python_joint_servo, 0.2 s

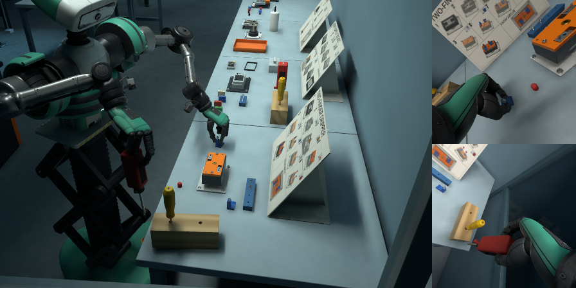R joints 138 74 -114 128 -109 86 -134, 438 -297 294, 0 -31 -95, 100 1 0, 37, tips 13 18 124, 22 70 125, 7 71 126, -10 43 56, -21 37 54. L joints 54 76 -77 131 28 -64 78, 416 244 30, 1 -1 -100, -99 -14 -1, 1, tips 15 -33 124, 17 -55 126, 6 -44 69, -10 -40 61, -21 -40 56. Torso joints 297. Base. Camera 975 -943 883, -36 75 -55, 90 43 0
right.servo_j([2.405, 1.286, -1.991, 2.238, -1.900, 1.503, -2.347])
right.gripper.move(0.037)
right.move_thumb(0.013, 0.018, 0.124)
right.move_index(0.022, 0.070, 0.125)
right.move_middle(0.007, 0.071, 0.126)
right.move_ring(-0.010, 0.043, 0.056)
right.move_little(-0.021, 0.037, 0.054)
left.servo_j([0.951, 1.320, -1.348, 2.282, 0.489, -1.120, 1.360])
left.gripper.move(0.001)
left.move_thumb(0.015, -0.033, 0.124)
left.move_index(0.017, -0.055, 0.126)
left.move_middle(0.006, -0.044, 0.069)
left.move_ring(-0.010, -0.040, 0.061)
left.move_little(-0.021, -0.040, 0.056)
torso.move(0.297)
base.move(0.000, 0.000, 0.000)

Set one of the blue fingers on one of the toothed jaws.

right.servo_j([2.406, 1.284, -1.990, 2.238, -1.898, 1.505, -2.347])
right.gripper.move(0.022)
right.move_thumb(0.014, 0.035, 0.121)
right.move_index(0.022, 0.063, 0.123)
right.move_middle(0.006, 0.061, 0.123)
right.move_ring(-0.011, 0.043, 0.056)
right.move_little(-0.020, 0.038, 0.055)
left.servo_j([0.950, 1.320, -1.349, 2.283, 0.488, -1.119, 1.360])
left.gripper.move(0.000)
left.move_thumb(0.016, -0.045, 0.121)
left.move_index(0.018, -0.044, 0.122)
left.move_middle(0.006, -0.044, 0.068)
left.move_little(-0.020, -0.038, 0.054)
